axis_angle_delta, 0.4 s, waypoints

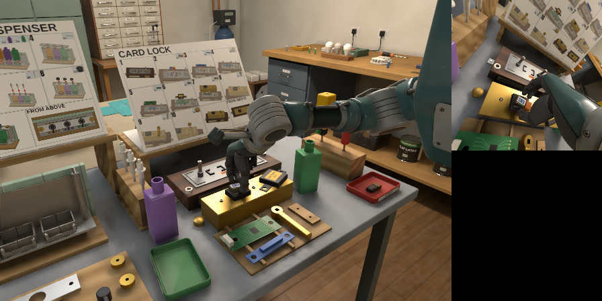R 468 125 887, 0 1 -100, 99 -16 0, 33, tips 15 23 124, 24 71 126, 7 71 125, -10 40 66, -22 39 60. Camera -84 472 1288, 78 -44 -44, -50 -87 -1

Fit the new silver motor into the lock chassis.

position: 0.0 0.0 -0.2; gripper: 2.4; thumb: 0.0 0.5 0.0; index: 0.0 -0.6 0.0; middle: 0.0 -0.5 0.0; ring: 0.0 0.0 0.0; little: 0.0 0.0 0.0
